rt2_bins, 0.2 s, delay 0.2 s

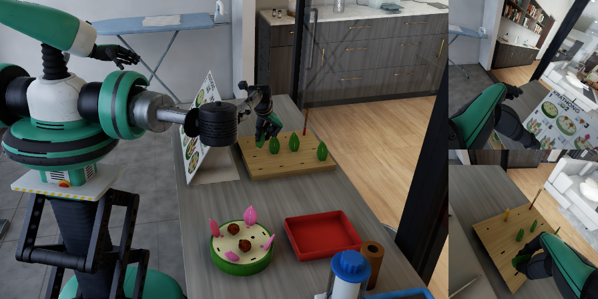R 329 -545 139, -7 29 -95, 75 -62 -24, 2, tips 15 37 125, 24 53 126, 6 56 126, -10 42 58, -22 41 52. L 502 9 325, -12 -85 -51, -99 13 2, 96, tips 15 12 123, 21 -106 124, 4 -106 125, -13 -107 122, -28 -104 102. Base. Camera -874 -703 867, 82 20 -54, 22 -98 -3

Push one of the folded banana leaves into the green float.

0 133 129 132 127 128 86 255 128 128 128 128 128 128 128 128 128 128 128 128 128 128 128 128 128 128 128 128 128 0 128 128 128 128 128 128 128 128 128 128 128 128 128 128 128 128 128 128
